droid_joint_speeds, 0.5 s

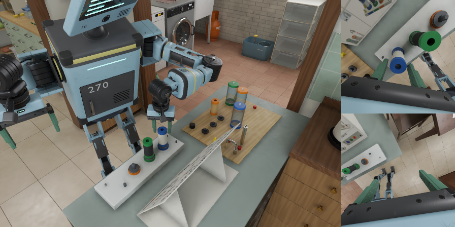R joints 131 65 -83 113 -70 111 -127, 392 -331 1183, 0 0 -100, 0 -100 0, 110. L joints 96 34 -83 121 81 -95 46, 379 109 960, 0 0 -100, -64 -77 0, 53. Torso joints 466. Base. Camera 1023 -263 1650, -65 42 -63, 56 83 -2

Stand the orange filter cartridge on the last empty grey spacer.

[0.01, 0.00, 0.00, 0.00, 0.00, 0.00, 0.00, 0.00, 0.22, 0.35, 0.21, 0.04, 0.34, -0.17, -0.28, 0.39, -0.001, 0.000, 0.000, 0.000]
